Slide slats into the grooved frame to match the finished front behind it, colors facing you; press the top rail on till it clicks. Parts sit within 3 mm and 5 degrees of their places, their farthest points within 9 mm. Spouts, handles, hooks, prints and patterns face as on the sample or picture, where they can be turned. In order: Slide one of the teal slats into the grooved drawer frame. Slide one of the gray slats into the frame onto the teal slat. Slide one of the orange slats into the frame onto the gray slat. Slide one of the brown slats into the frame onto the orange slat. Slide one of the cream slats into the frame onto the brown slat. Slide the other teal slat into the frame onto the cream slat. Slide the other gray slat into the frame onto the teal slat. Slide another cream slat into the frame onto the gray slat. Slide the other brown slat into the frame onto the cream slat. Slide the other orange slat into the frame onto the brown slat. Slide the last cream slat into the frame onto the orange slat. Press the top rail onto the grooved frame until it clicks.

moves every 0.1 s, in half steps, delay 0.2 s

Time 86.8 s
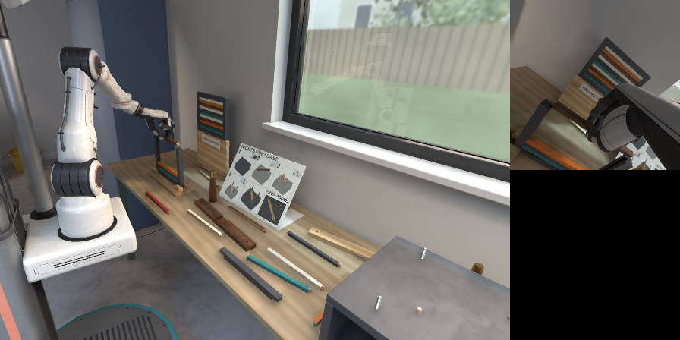C523 R384609615525595517570470565008t520552676i533581677m509581678r486561579l469559572e363514485

R496502499
R495500504502500501500
R498502503503500502500
R497504501505500503500
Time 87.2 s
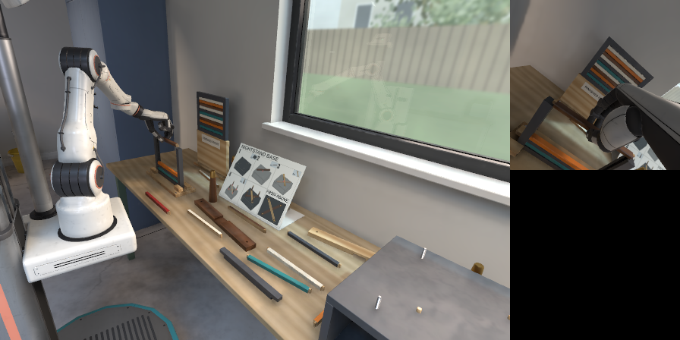C523 R383610615524595517569471566008t520552676i533581677m509581677r486561579l469559572e363515485

R497504501506500506500
R497506498504500505500
R493506496503502502500
R492506494
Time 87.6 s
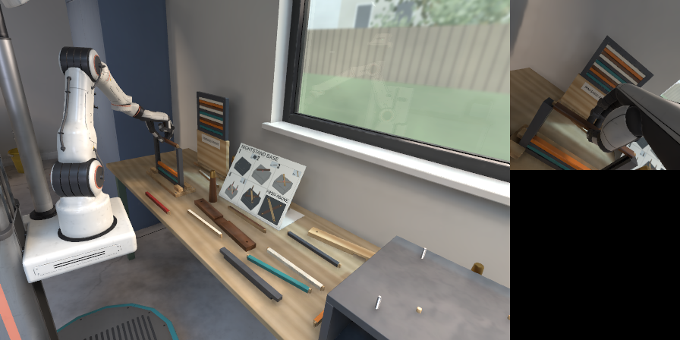C523 R383611615522596520570470565008t519552676i533581677m509581677r486561579l469559572e363514485

R495502497497500505500
R498500496492500509500
R504500501487500515500
R508500506484498520500
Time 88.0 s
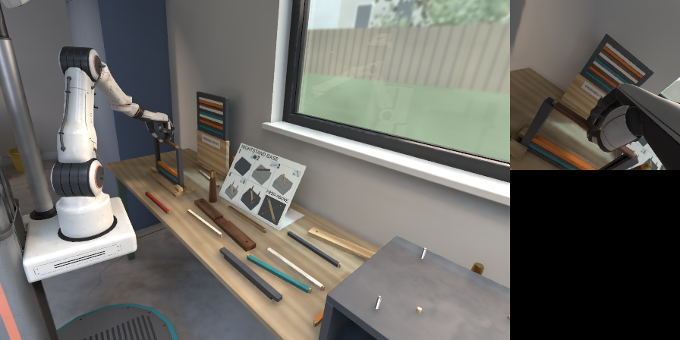C523 R383611614520596519572473564008t519553676i533582678m509582678r486561579l469559572e363514485

R510500507482498524500t502519493i499488495
R510500507484498520500
R505500503489500512500
R500502500t502522493i498489496
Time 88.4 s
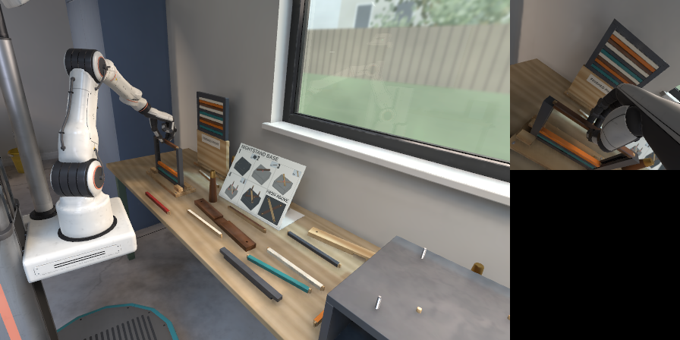C523 R384612615505600507574492566008t520552676i533581677m509581677r486561579l469559572e366515487

Rt503523492m499489495
hold
hold
R499502497
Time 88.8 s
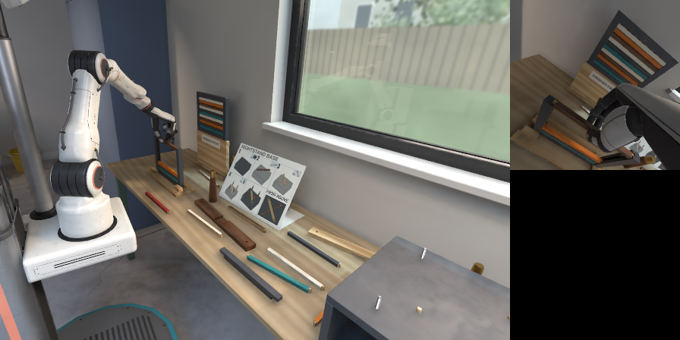C523 R384613615502600503575497566008t520551676i534581677m509581677r486561579l469559572e367517489

R499510497
R501522498
R501532498
R501544498
R499552497t503522493
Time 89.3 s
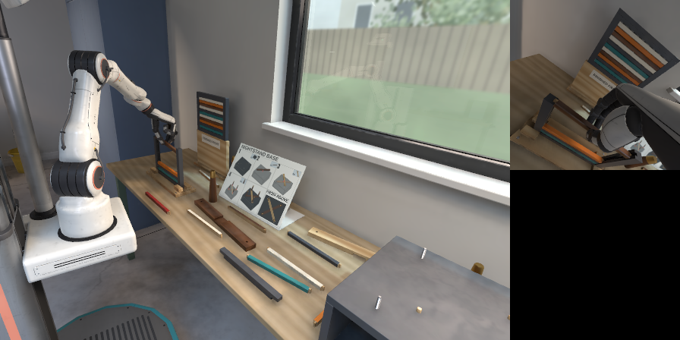C523 R384616615501600504575497566008t520551676i534580677m509581678r486561579l469559572e367517490

R499548497
R499538497
R499526497
R501514498t503520493m499490495
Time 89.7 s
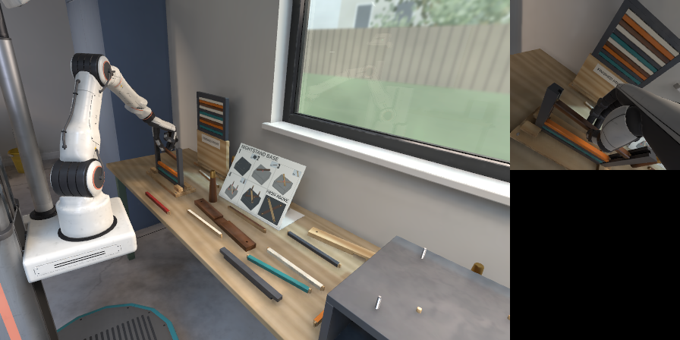C523 R384626615502600504575496566008t520551676i534580677m509581678r486561579l469559572e367519493

R501504498
Rt503519494i498490497
hold
hold
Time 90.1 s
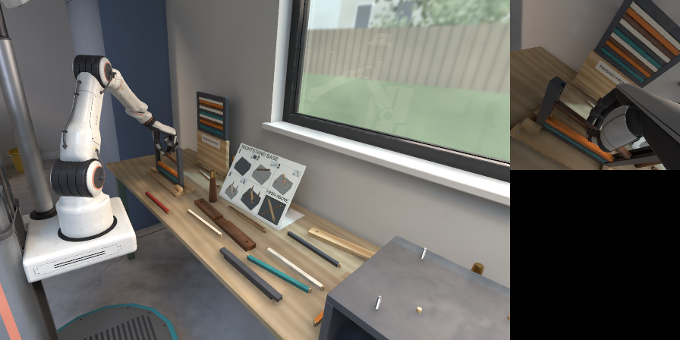C523 R384630615502600504575496566008t520551676i534581677m509581678r486561579l469559572e367520495

R499502497498498499500t503518494m499491495
R499510497496498495500
R498522499493500493500t503517494i498491496m499492496
R498534499493500493500
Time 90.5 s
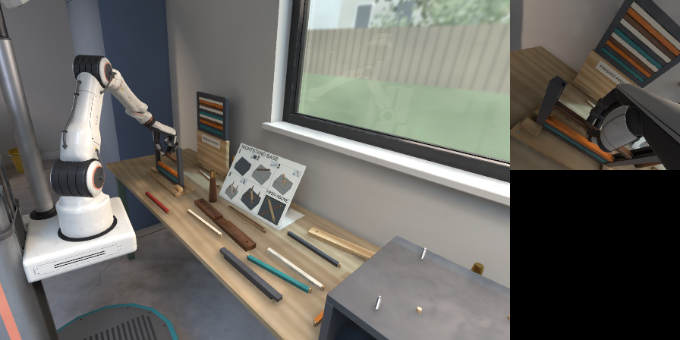C523 R384631615502600503574496567008t520551676i533581677m509580677r486561579l469559572e367520495

R499546497495500497500t502518494i498490496
R501552496t503522493i498489496m499490496
R501552496t503524492i498487495m499489495
R499544497t503525491
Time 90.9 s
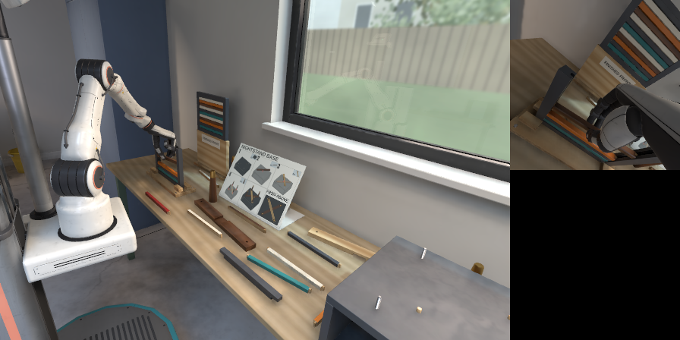C523 R384638615506600498574496567008t520551676i533581677m509580677r486561579l469559572e365524500

R501532496
R501518496t502524492
R501508496
hold
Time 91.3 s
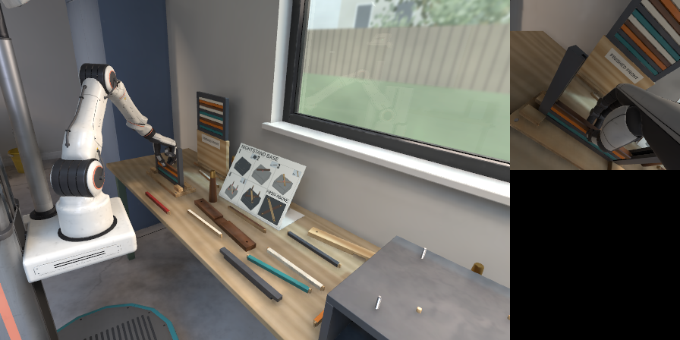C523 R384647615506600499574496567008t520551676i534580677m508580677r486561579l469559572e365527504

hold
R499506497t501512497i499494498m500495498
R499502497t501500500i500500501m500499500
Rt500499500i500501500m500501500
R499500497t500499500i500501500m500502500
R499492497t500499499i500502499m500502499
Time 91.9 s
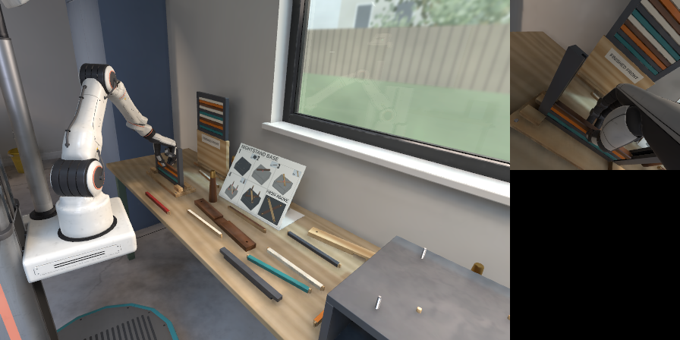C523 R384647615506600499574496567009t520550677i534581677m508581677r486561579l469559572e365527504

R499478497t500498500i500503500m500503500
R502462497t500494500i500508500m500506500r500500504l501498503
R503446495i500506501m500506501r500498505l501496505
R511426491t501496500m501504501r500497510l501497507
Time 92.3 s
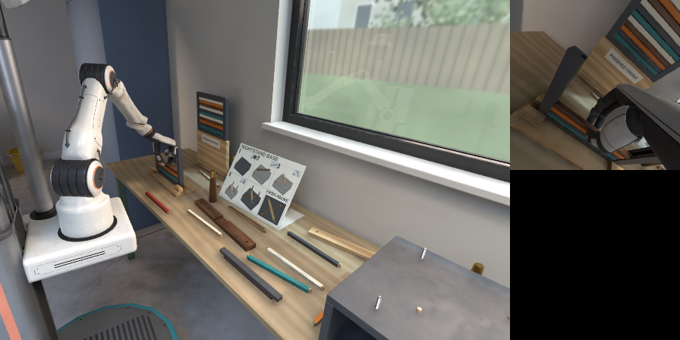C523 R384646615506600498574497567014t520548676i534584677m508583677r486561579l469559572e365526503

R520412485t501499500l500499504
R532406474503500499500m501501500r500500505l501500502
R545410463506500499500m500501500r500500503l501500502
R555416455510500500500r500500503l501500502
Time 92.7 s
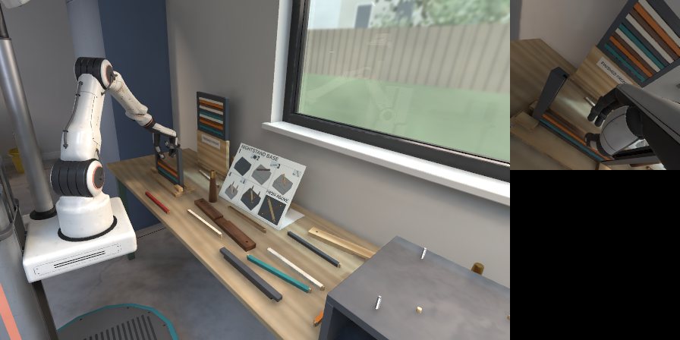C523 R386631613506600499574496567025t521543677i534590678m509589678r486558589l469556579e366521496

R561422452513500499500l500500502
R566428446518502498500r500499502l500500503
R569434441518502498500
R570440439517502497500
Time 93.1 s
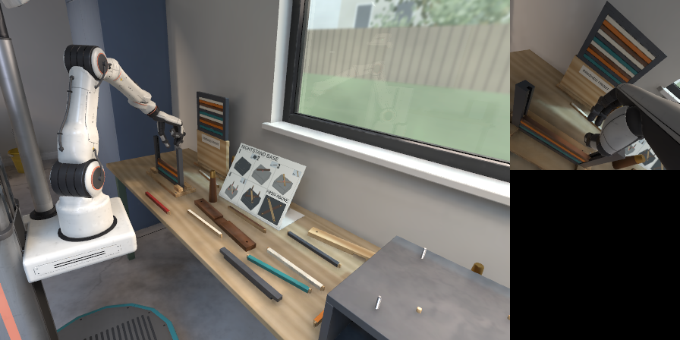C523 R398613605507600506574491567026t521543677i534590678m509590678r486558593l470556582e370512479

R573442438518502495500
R573448438513502495500
R573450438509502494500
R574452437503502495500
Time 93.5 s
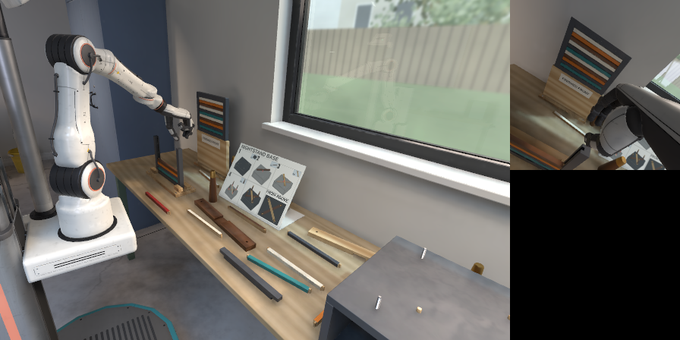C523 R413599593509597521574479564026t521543677i534590678m509590678r486557594l470556584e371506459

R574454437499500494500
R574454437497500493500
R574456434497502493500
R576460431497502493500
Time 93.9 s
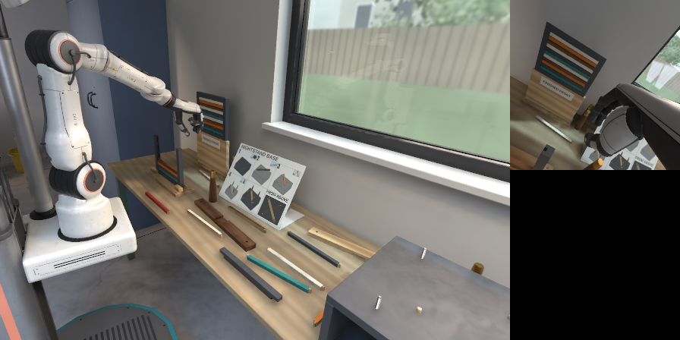C523 R429589580512596525573474563026t521543677i534590678m509590678r486557594l470556584e369505446

R576464431
R577466429496502495500
R575470428496502492500
R575478425496502492500
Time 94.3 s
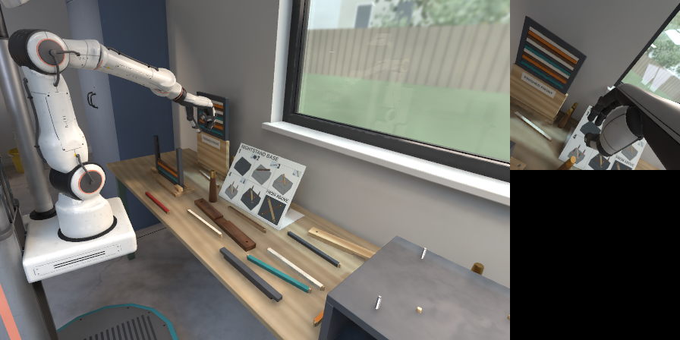C523 R446580565516596524573473563026t521543677i534590678m509590678r486557594l470556584e365505438

R574484422496502495500
R575492421496500495500
R575498418496500492500
R573508417494502494500
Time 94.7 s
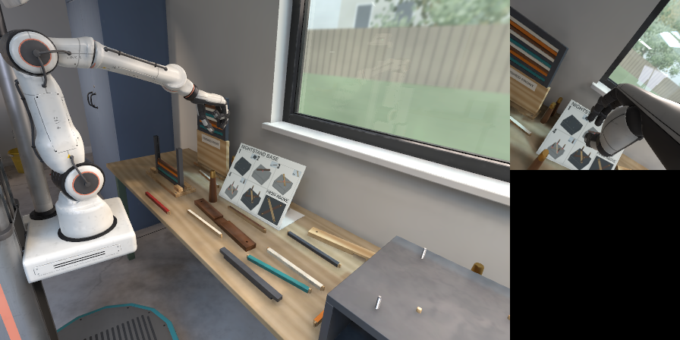C523 R462576550519596522572471563026t521543677i534590678m509590678r486557594l470556584e361506436

R570516417494502494500
R569524419494500494500
R567530419494500494500
R565538421493502496500
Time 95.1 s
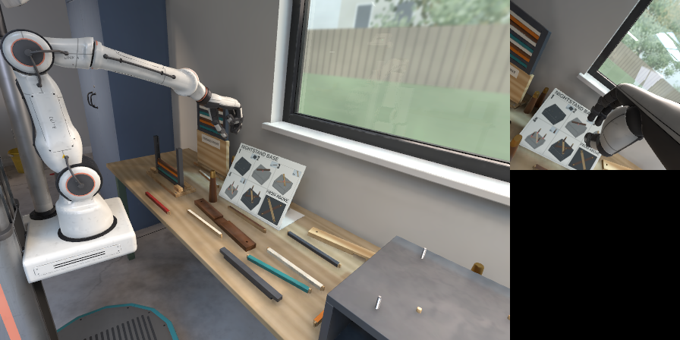C523 R478577532523595519571470564026t521543677i534590678m509590678r486557594l470556584e359506439

R563544422495502497500
R560550422495502497500
R556552424496500495500
R555556426494500494500
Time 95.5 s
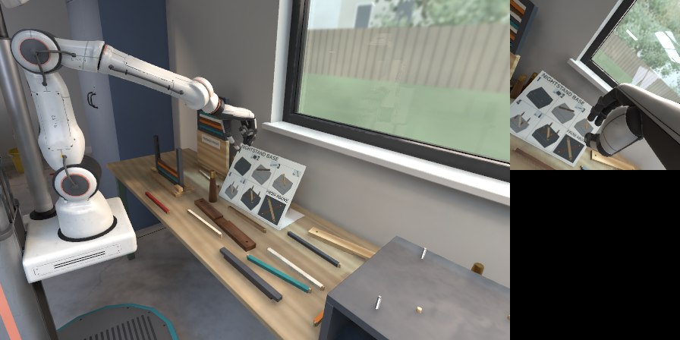C523 R493584515525595517570470565026t521543677i534590678m509590678r486557594l470556584e364505443

R554558428
R553562429495502497500
R551564428495502497500
R547566430495500497500
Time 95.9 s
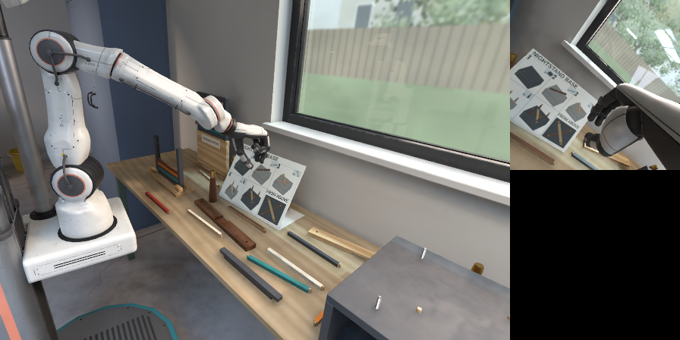C523 R505596499528595515569470566026t521543677i534590678m509590678r486557594l470556584e374505446

R546566432495500497500
R546568432
R543570433500502500500
R540572433502500501500
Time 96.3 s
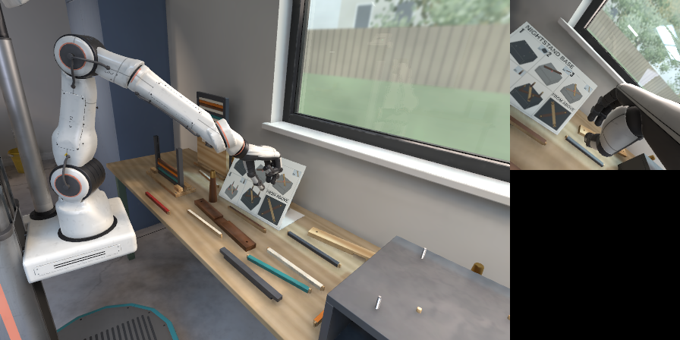C523 R516611484529595512569470566026t521543677i534590678m509590678r486557594l470556584e389507446

R540574433503500502500
R540576433507500504500
R538576434509502504500
R535576437509502504500
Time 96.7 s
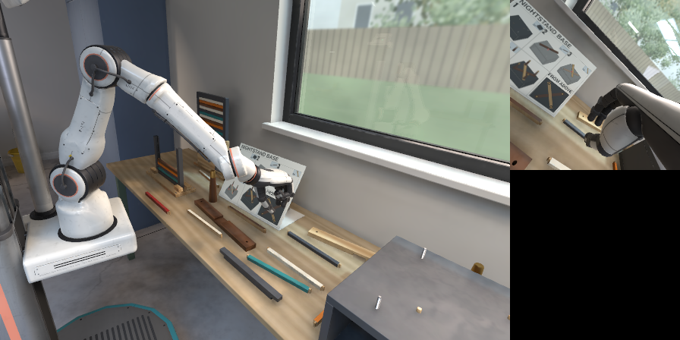C523 R526627469528595514569470566026t521543677i534590678m509590678r486557594l470556584e407513442

R534576439508500503500
R528564449506500502500
R519552457
R512534472
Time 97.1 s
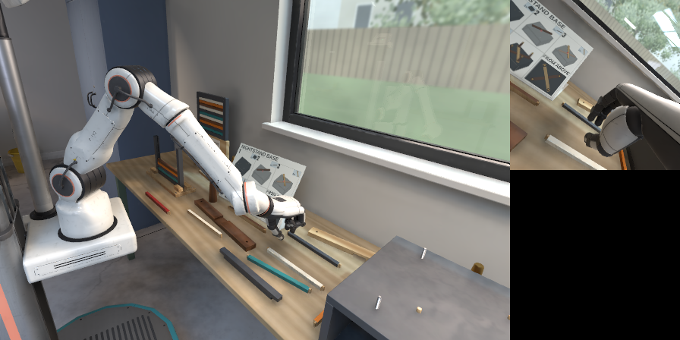C523 R534644456524595521570468564026t521543677i534590678m509590678r486557594l470556584e424525434

R507522483
R503508492
hold
hold
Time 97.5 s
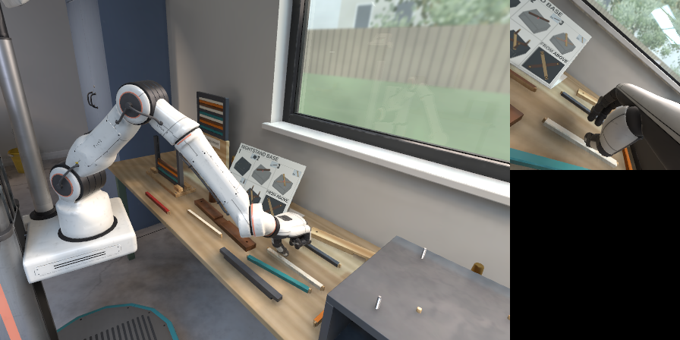C523 R538653449524595522570468563026t521543677i534590678m509590678r486557594l470556584e431532429

hold
hold
hold
hold
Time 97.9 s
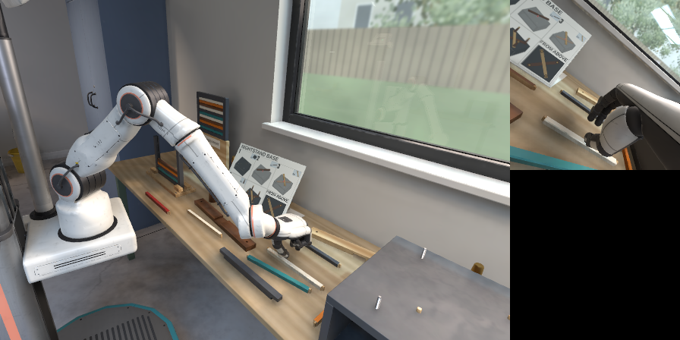C523 R538653449524595522570468563026t521543677i534590678m509590678r486557594l470556584e431532429

R496496502
hold
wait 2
R499506502499500502500
R501516503497502505500
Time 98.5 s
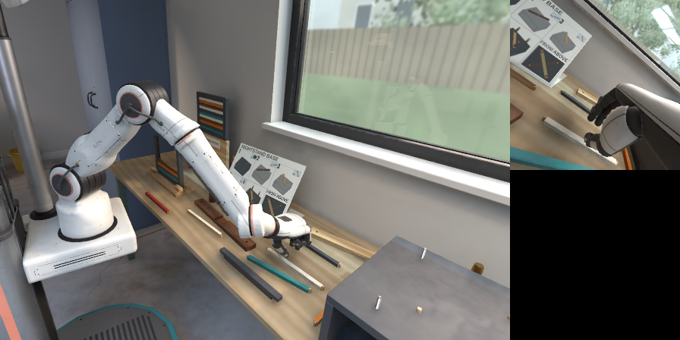C523 R538653449524595522570468563026t521543677i534590678m509590678r486557594l470556584e431532429

R502522504492502512500
R506524506487502515500
R507526507484502516500
R507528507484504516500
